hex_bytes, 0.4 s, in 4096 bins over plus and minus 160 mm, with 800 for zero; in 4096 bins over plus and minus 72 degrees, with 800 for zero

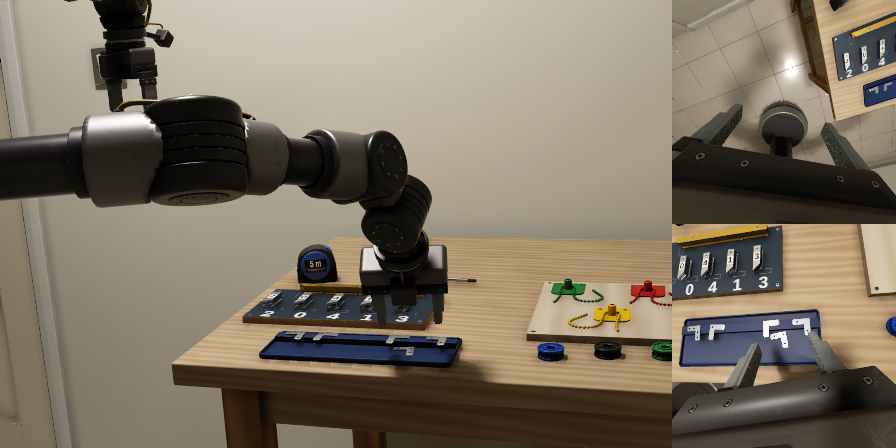R 74 409 1225, 8 81 57, 99 0 -14, 66. L -349 153 1565, 0 100 0, 63 0 -78, 110. Camera 476, -2 22 98, 100 7 0

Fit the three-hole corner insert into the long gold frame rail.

73880490A8047FD7FCC73801805801800800800000
